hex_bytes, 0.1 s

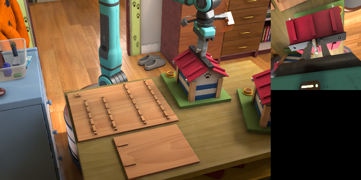R 275 628 1212, 0 100 0, -24 0 97, 31. Camera 839, 0 56 83, 100 1 0

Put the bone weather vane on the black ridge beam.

8017FC7DC800800800B8C
